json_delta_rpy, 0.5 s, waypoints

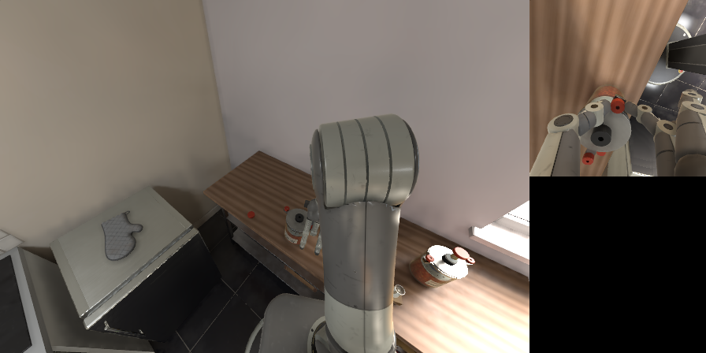R 463 27 178, 0 1 -100, -98 18 0, 21, tips 0 -23 176, 30 110 169, 0 21 178, -30 107 170. Base. Camera 21 171 883, 71 13 -69, 18 -98 0

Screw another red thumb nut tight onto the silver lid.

{"arm": {"position": {"x": 0.2, "y": 0.0, "z": 0.8}, "rotation": {"roll": 0.0, "pitch": 0.0, "yaw": 16.6}, "grip": 0.18, "thumb": {"thumb_x": 0.0, "thumb_y": -3.4, "thumb_z": 0.0}, "index": {"index_x": 0.0, "index_y": 1.0, "index_z": 0.0}, "middle": {"middle_x": 0.0, "middle_y": 3.8, "middle_z": 0.1}, "ring": {"ring_x": 0.0, "ring_y": -0.1, "ring_z": -0.8}}}
